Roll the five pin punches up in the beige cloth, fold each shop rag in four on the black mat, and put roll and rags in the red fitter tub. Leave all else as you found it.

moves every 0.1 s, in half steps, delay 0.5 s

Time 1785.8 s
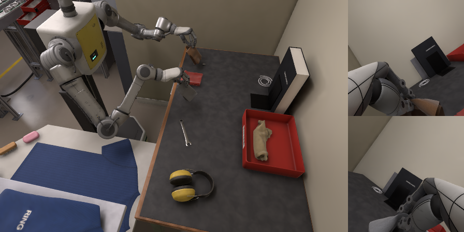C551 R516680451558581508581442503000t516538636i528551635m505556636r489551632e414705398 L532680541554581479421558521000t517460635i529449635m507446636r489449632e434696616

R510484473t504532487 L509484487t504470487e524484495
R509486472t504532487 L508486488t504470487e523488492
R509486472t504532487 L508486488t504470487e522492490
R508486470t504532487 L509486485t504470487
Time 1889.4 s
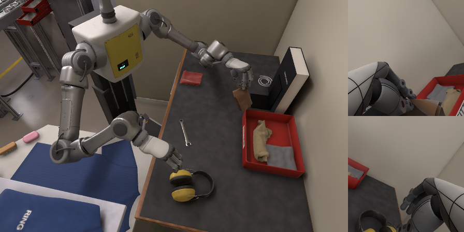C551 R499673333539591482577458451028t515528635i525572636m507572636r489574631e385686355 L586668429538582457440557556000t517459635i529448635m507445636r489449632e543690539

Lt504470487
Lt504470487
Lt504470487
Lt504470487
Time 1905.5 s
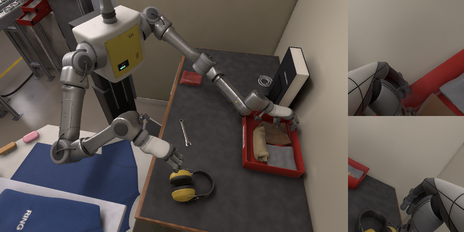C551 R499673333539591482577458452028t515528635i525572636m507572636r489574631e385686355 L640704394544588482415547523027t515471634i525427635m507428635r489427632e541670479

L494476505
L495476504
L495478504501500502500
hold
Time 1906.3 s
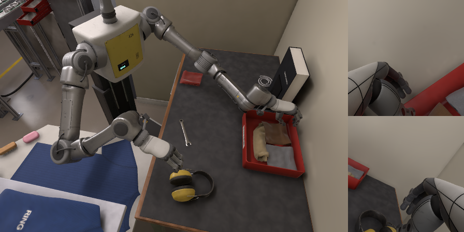C551 R499673333539591482577458452028t515528635i525572636m507572636r489574631e385686355 L639695394542589482414546523027t515471634i525427635m507428635r489427632e543669481

L486490508501502502500
L481486511e507502516
L475486513500502504500
L469482514501502506500
L463478515502504505500
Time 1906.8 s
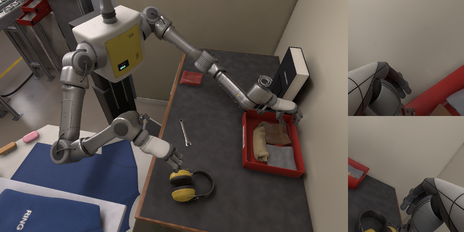C551 R499673333539591482577458451028t515528635i525572636m507572636r489574631e385686355 L639695394542589483414545523027t515471634i525427635m507428635r489427632e544669482

L461478516502504505500
L459480516
L459482516501504506500
L459486516502506505500
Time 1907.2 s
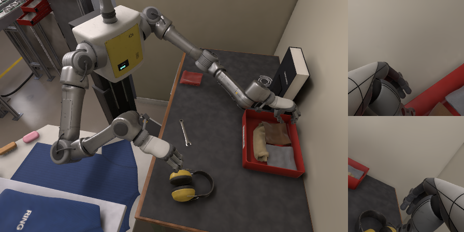C551 R499673333539591482577458452028t515528635i525572636m507572636r489574631e385686355 L635692396540590482413543525028t515471634i525427635m507428635r489427632e546671487

L461484516502506505500
L461486516502508508500
L459486516502510508500e508502523
L459488516503510507500
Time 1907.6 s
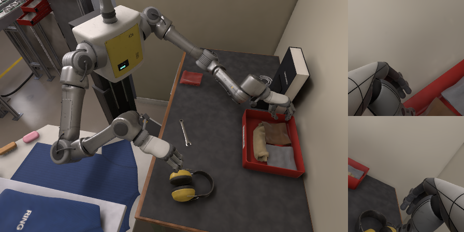C551 R499673333539591482577458452028t515528635i525572636m507572636r489574631e385686355 L625687399536592482413540528028t515471634i525427635m507428635r489427632e546675493

L459488516503510507500
L459486516501510506500
L457488517501510506500
L457488517501508506500
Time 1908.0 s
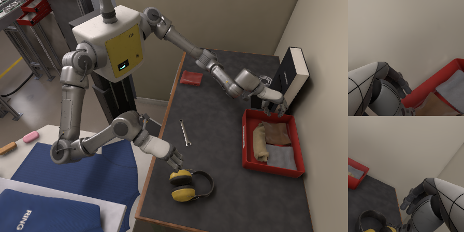C551 R499673333539591482577458452028t515528635i525572636m507572636r489574631e385686355 L617685402532593481413536532028t515471634i525427635m507428635r489427632e547677499

L459488516501508506500
L458488515503508507500
L458488515503510507500
L459488516501510506500
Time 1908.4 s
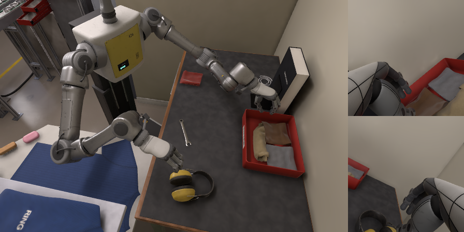C551 R499673333539591482577458452028t515528635i525572636m507572636r489574631e385686355 L608683405527594480414532539028t515471634i525427635m507428635r489427632e548679504

L465488516501508506500
L470490511502506504500e503496507
L477494508502504504500
L484496507
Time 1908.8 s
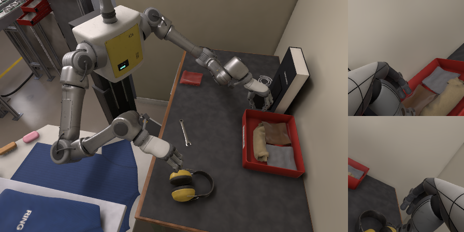C551 R499673333539591482577458452028t515528635i525572636m507572636r489574631e385686355 L599680408521596480415528545028t515471634i525427635m507428635r489427632e548681507

L492496506501502502500
hold
hold
hold
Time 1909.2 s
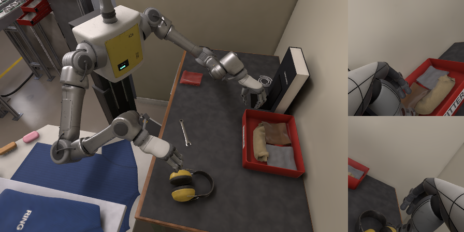C551 R499673333539591482577458452028t515528635i525572636m507572636r489574631e385686355 L591679411517596480417525550028t515471634i525427635m507428635r489427632e548681510

hold
hold
L498498501
hold
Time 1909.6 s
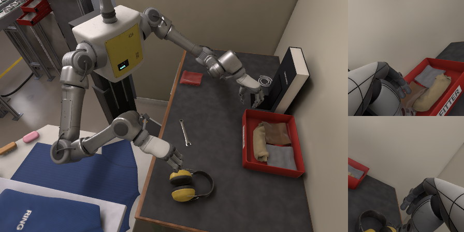C551 R499673333539591482577458452028t515528635i525572636m507572636r489574631e385686355 L590678411516597480417524551028t515471634i525427635m507428635r489427632e548681510

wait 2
B497499504
B488497514
B476493529
B465489544
B455486556
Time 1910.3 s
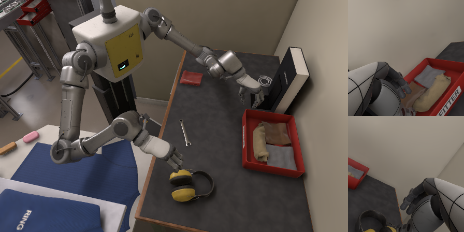C551 R499673333539591482577458452028t515528635i525572636m507572636r489574631e385686355 L590678411516597480417524551028t515471634i525427635m507428635r489427632e548681510

B448484565
B445482570
B444481571
B446482568
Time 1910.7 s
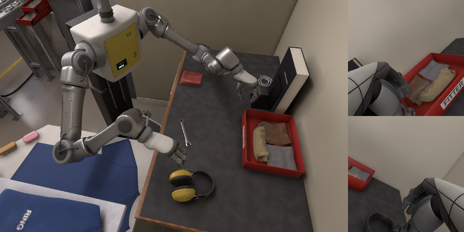C551 R503673344540591486580458458028t515528635i525572636m507572636r489574631e387686356 L588679428517597481413524544028t515471634i525427635m507428635r489427632e537681524

B452485560
B460488551
B471491538
B483495522
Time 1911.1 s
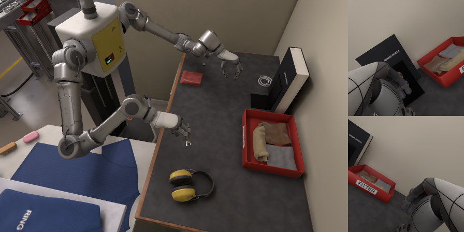C551 R508673373542591494587458475028t515528635i525572636m507572636r489574631e393686361 L573678473521597485406524525028t515471634i525427635m507428635r489427632e505681556

hold
hold
hold
hold
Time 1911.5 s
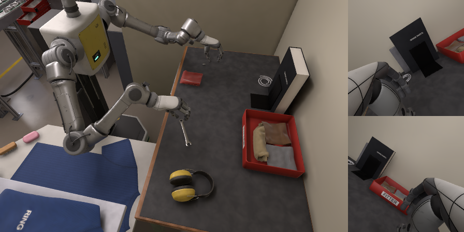C551 R507673395543590500590458489028t515528635i525572636m507572636r489574631e397686365 L556678504523597488404525511028t515471634i525427635m507428635r489427632e477681575

hold
hold
hold
hold
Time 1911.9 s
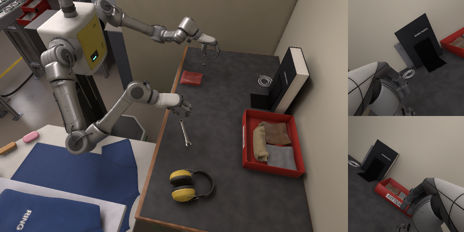C551 R509674396542591501590458490028t515528635i525572636m507572636r489574631e397686365 L556679506523597489403524509028t515471634i525427635m507428635r489427632e474681576

hold
hold
L493500503t500503500i500497500m500497500r500497500
L488506503501500502500t499506500i500494500m500494500r500494500
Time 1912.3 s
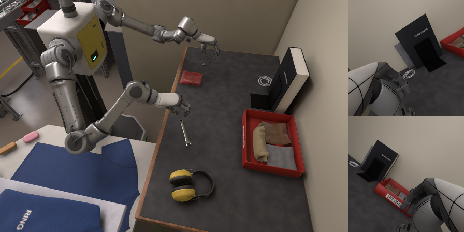C551 R508673396542591501590458490028t515528635i525572636m507572636r489574631e396686365 L556678506523597489403524509028t515471634i525427635m507428635r489427632e474681576

L484512503500502504500t499508500i500492500m500492500r500492500
L480516500
L475522503500502504500
L470526503501502506500
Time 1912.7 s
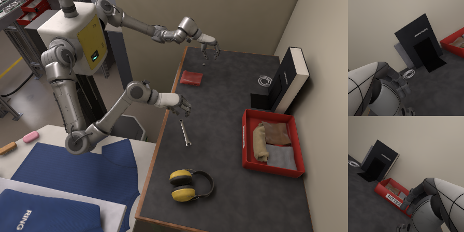C551 R508673396542591501590458490028t515528635i525572636m507572636r489574631e396686365 L555679506523597489403524509028t515472634i525427635m507427635r489426632e474681576

L469526503501502506500
L468526502501504506500
L468528502501504506500
L469528503499502507500
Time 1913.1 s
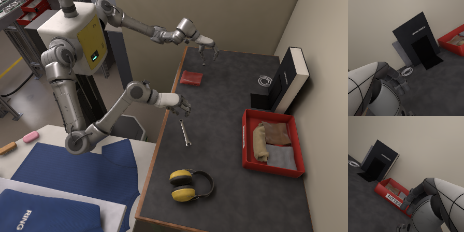C551 R508673396542591501590458490028t515528635i525572636m507572636r489574631e397686365 L551682506520597489403521511044t514479634i525419635m507419635r489419632e472684577

L469528503499502507500
L470526503501502506500
L470526503501502506500
L470526501501504506500
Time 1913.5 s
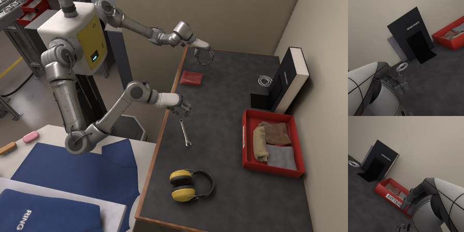C551 R508673396542591501590458490028t515528635i525572636m507572636r489574631e397686365 L545689506516598489402517513044t514479634i525419635m507419635r489418632e469688579

L468526502502504508500
L469526503501502506500
L469528503499502507500
L470526503499502507500
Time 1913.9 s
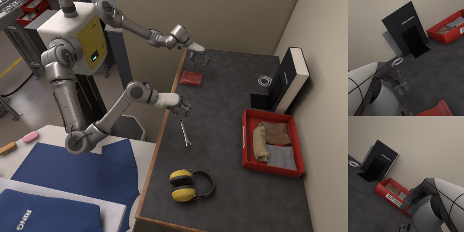C551 R508673396542591501590458490028t515528635i525572636m507572636r489574631e397686365 L538695506511599489402512514044t514479634i525419635m507419635r489418632e465692581

L474522501501502506500
L477520502e493504508
L483514501502502504500e495502509
L488508503
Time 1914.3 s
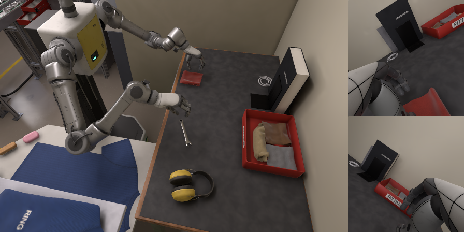C551 R508673396542591501590458490028t515528635i525572636m507572636r489574631e397686365 L531701506506599489402508517044t514479634i525419635m507419635r489418632e461696582

L492504502499502503500
hold
hold
hold
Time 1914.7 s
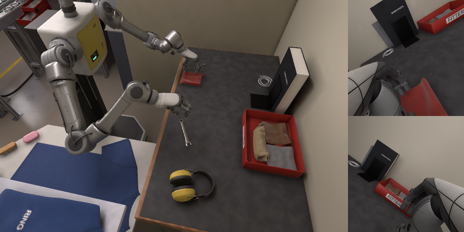C551 R508673396542591501590458490028t515528635i525572636m507572636r489574631e397686365 L527706506502599489402504518044t514479634i525419635m507419635r489418632e459698584

L499502503
L499508503
L498514501
L496520502
L496522502
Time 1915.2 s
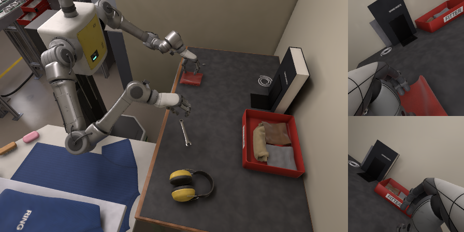C551 R508673396542591501590458490028t515528635i525572636m507572636r489574631e397686365 L526707506501599489402503519044t514479634i525419635m507419635r489418632e458698584

L496520502
L496520502
L499520503
L499516503
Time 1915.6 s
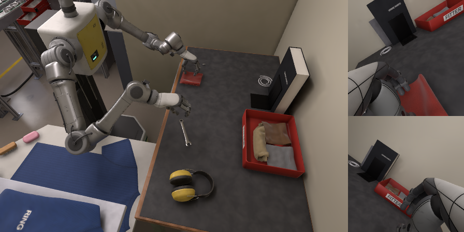C551 R508673396542591501590458490028t515528635i525572636m507572636r489574631e397686365 L526710506501599489402503519044t514479634i525419635m507419635r489418632e457699584

L498510501
L498506501
hold
hold
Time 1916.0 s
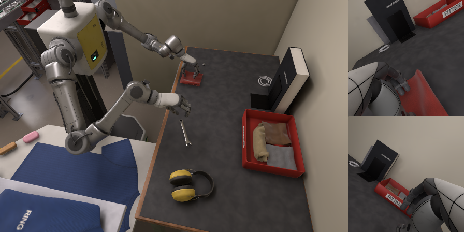C551 R508673396542591501590458490028t515528635i525572636m507572636r489574631e397686365 L525715506501599489402503519044t514480634i525419635m507419635r489418632e455701585

hold
hold
L496500502
L498502501
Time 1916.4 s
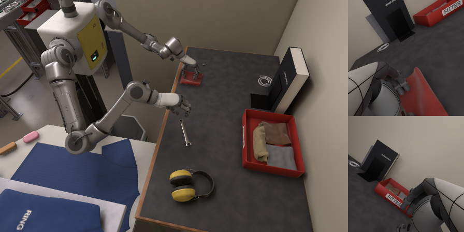C551 R508673396542591501590458490028t515528635i525572636m507572636r489574631e397686365 L526716506501599489402503519044t514480634i525419635m507419635r489418632e454702585

L498504501
hold
L498504501
L498504501
L498504501
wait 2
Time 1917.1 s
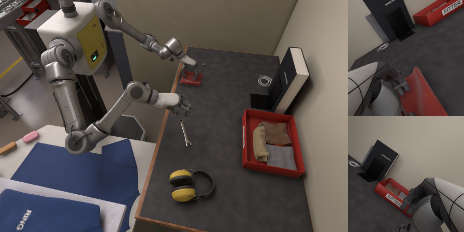C551 R508673396542591501590458490028t515528635i525572636m507572636r489574631e397686365 L525717506501599489402503519044t514479634i525419635m507419635r489418632e454702584

L499504503
Lm500499500
hold
hold
L497504497
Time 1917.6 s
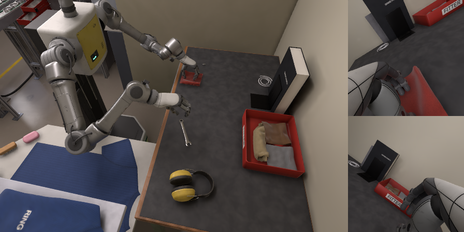C551 R508673396542591501590458490028t515528635i525572636m507572636r489574631e397686365 L526718506501599489402503519044t514480634i525419635m507419635r489418632e453702584

L496504491
L493504485
L492504482
L490504474
L490504469
L490504469
L488504468499498498500m499500500
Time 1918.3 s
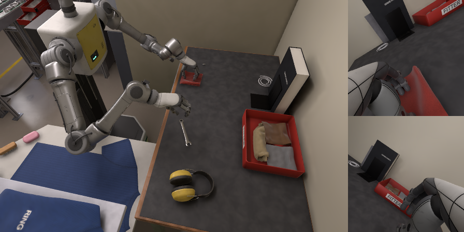C551 R508673396542591501590458490028t515528635i525572636m507572636r489574631e397686365 L525718505501599489402503519044t514479634i525419635m507419635r489418632e454703583

L488504468
L488504468
L489504470t500501500
L489504470
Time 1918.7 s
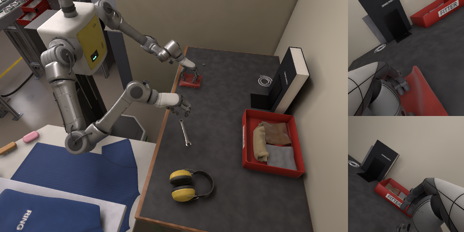C551 R508673396542591501590458490028t515528635i525572636m507572636r489574631e397686365 L524718499501599489402503519044t514479634i525419635m507419635r489418632e455703578

L488504468m501500500
L488504468
L488504468t500501501
L486504469
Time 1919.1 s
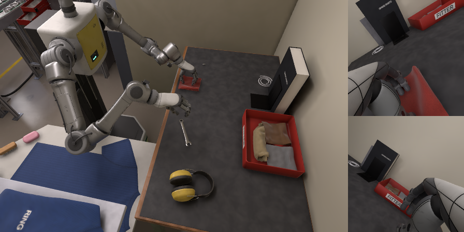C551 R508673396542591501590458490028t515528635i525572636m507572636r489574631e397686365 L522718492501599489402503518044t514479634i525419635m506419635r489418632e455704572

L484504470t500502501e504500476
L484504470500498500500e503500479
L485506472
L484506470
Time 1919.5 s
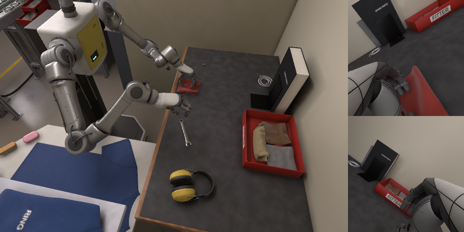C551 R508673396542591501590458490028t515528635i525572636m507572636r489574631e397686365 L520718485501599489402503518044t514479634i525419635m506419635r489418632e456705567

L482506471
L482506471
L481506473
L481506473t500502500
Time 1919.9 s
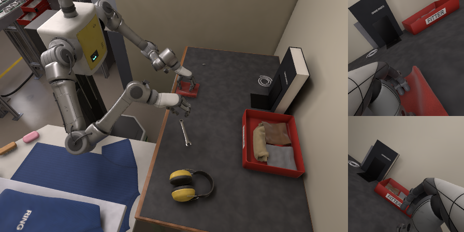C551 R508673396542591501590458490028t515528635i525572636m507572636r489574631e397686365 L517718479501599489402503517044t514480634i525419635m507419635r489418632e457705561

L479504472
L477504473499498498500
L476504476e507494490
L475504479e518484501
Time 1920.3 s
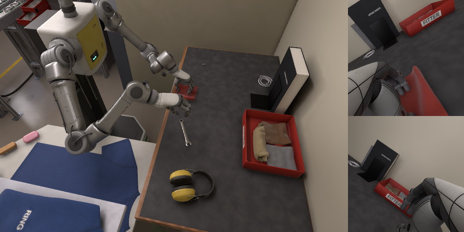C551 R508673396542591501590458490028t515528635i525572636m507572636r489574631e397686365 L514718472501599489402503517044t514480634i525419635m507419635r489418632e456705556

L472506482e510490498
L468504484e498500490
L467504486e503498497
L467504491e511490506
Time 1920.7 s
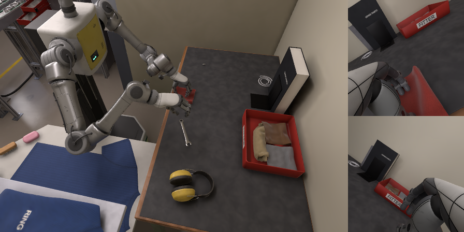C551 R508673396542591501590458490028t515528635i525572636m507572636r489574631e397686365 L509718466501599489401503516044t514479634i525419635m507419635r489418632e456705552

L472502495e508494503
L475502498e499502498
L479502498t500500499
L484502499t500499500
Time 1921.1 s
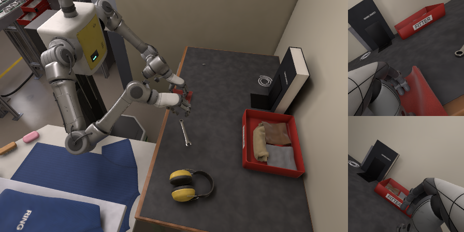C551 R508673396542591501590458490028t515528635i525572636m507572636r489574631e397686365 L504718462501599489401503516045t514480634i525419635m507419635r489418632e458704551

L489502501m500500501
Lt500499500
hold
hold
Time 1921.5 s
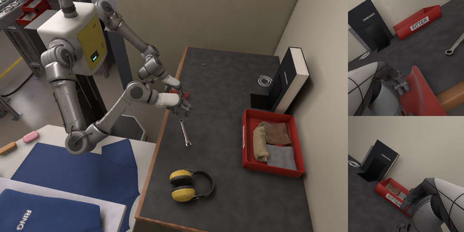C551 R508673396542591501590458490028t515528635i525572636m507572636r489574631e397686365 L499718461502599489401504516046t513481634i525419635m507418635r489418632e458703551

R493502503500498500500 L498498501
R489508505499496498500 L499492503m499501501
R484514507499492498500 L497484503
R480516509501490497500 L498478505
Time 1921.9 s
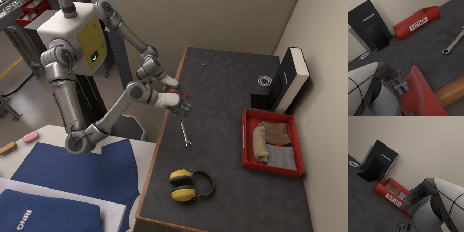C551 R508673396542591501590458490028t515528635i525572636m507572636r489574631e397686365 L497718460502599489401504516045t514480634i525419635m507418635r489418632e458704551

R485510507501494497500e469478477 L498484505m500500499
R494502505e477440455
Re484422450
R499498503500500500500e486422456
Re489420461
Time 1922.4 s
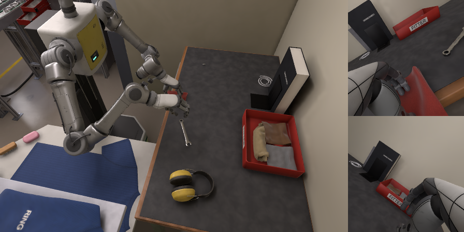C551 R505676397543590503590457494028t515528635i525572636m507572636r489574631e392688365 L497716460502599489401504516044t514480634i525419635m506419636r489418632e459703550

Re491422467
R495500502t500499500i500501500m500502500r500501500e492430473 L499496503
R485510507501494497500t499496500i500505500m500505500r500504500e482462484 L501484506
R475520513500488496500t499493500i500508500m500508500r500508500 L502472510499500498500
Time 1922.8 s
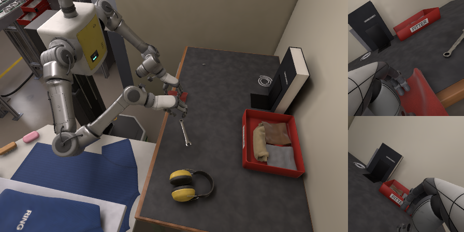C551 R504677397544590503590456495028t515528635i525572636m507572636r489574631e387673355 L497715461502599489401503516044t514480634i525419635m506419635r489418632e459703550

R467526519500488496500t498490500i500510500m500510500r500510500 L503468516
R467524524499492494500t498489500i500511500m500511500r500511500 L506470522500500496500
R471522529501494493500t498489500i500511500m500511500r500511500 L509474529500502496500
R472522530501496493500t498489499i500511500m500511500r500511500e477528508 L514476535499502494500
